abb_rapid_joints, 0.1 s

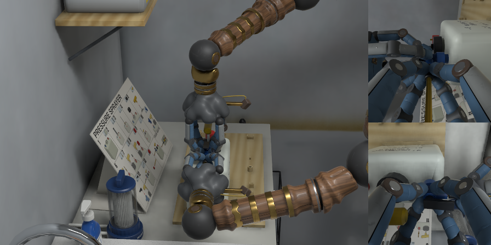R joints -25 68 -86 53 70 -81 11, 556 361 232, 0 -2 -100, 36 93 -1, 14, tips 0 -17 178, 17 -3 177, -2 17 177, -17 -1 177. L joints -79 -24 105 70 111 -97 -58, 530 415 223, 44 -90 -2, -64 -30 -71, 6, tips 0 12 178, 13 0 178, 0 -14 178, -13 1 178. Torso joints 636. Base. Camera -190 1672 1084, 47 -76 -45, -86 -52 -3
T_ROB_R: MoveAbsJ [-25.0,68.4,-86.5,53.4,70.1,-80.8,10.8], vmax, fine, tool0;
T_ROB_R: g_MoveTo 14.3;
T_ROB_R: Set_thumb [0.0,-17.4,178.0];
T_ROB_R: Set_index [17.2,-3.5,176.8];
T_ROB_R: Set_middle [-2.2,16.6,176.7];
T_ROB_R: Set_ring [-16.6,-1.4,177.3];
T_ROB_L: MoveAbsJ [-78.6,-23.5,105.3,69.8,110.6,-96.5,-58.2], vmax, fine, tool0;
T_ROB_L: g_MoveTo 6.5;
T_ROB_L: Set_thumb [0.0,11.8,178.0];
T_ROB_L: Set_index [13.1,-0.2,177.5];
T_ROB_L: Set_middle [-0.1,-14.3,178.3];
T_ROB_L: Set_ring [-12.9,1.0,178.4];
Set_torso [636.1];
Set_base [0.0,0.0,0.0];

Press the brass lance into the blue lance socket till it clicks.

T_ROB_R: MoveAbsJ [-26.5,68.0,-86.3,51.3,70.1,-79.6,10.2], vmax, fine, tool0;
T_ROB_R: g_MoveTo 0.0;
T_ROB_R: Set_thumb [0.0,10.4,159.2];
T_ROB_R: Set_index [-19.5,0.5,149.8];
T_ROB_R: Set_middle [0.4,-19.2,149.2];
T_ROB_R: Set_ring [21.0,0.2,149.0];
T_ROB_L: MoveAbsJ [-79.0,-22.7,104.8,70.8,110.4,-95.8,-57.7], vmax, fine, tool0;
T_ROB_L: g_MoveTo 0.0;
T_ROB_L: Set_thumb [0.0,-15.9,158.2];
T_ROB_L: Set_index [-24.7,-0.2,146.7];
T_ROB_L: Set_middle [-0.1,26.5,146.5];
T_ROB_L: Set_ring [28.0,0.0,145.4];
Set_base [0.1,0.0,0.0];
